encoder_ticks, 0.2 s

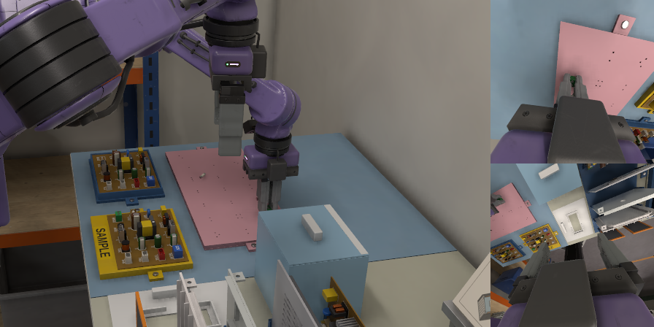R joints 154 54 49 114 90 112 -153, 413 -240 1115, 0 0 -100, -28 -96 0, 94. L joints 101 -5 42 52 -26 -74 -34, 601 22 826, 0 1 -100, -99 10 0, 10. Torso joints 723. Base. Camera 106 -1045 1484, 35 83 -44, 93 -36 4
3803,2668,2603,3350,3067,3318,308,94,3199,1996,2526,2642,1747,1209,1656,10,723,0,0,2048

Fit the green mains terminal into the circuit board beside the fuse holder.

3803,2668,2603,3351,3067,3318,309,94,3217,2005,2534,2658,1748,1199,1670,7,723,0,0,2048
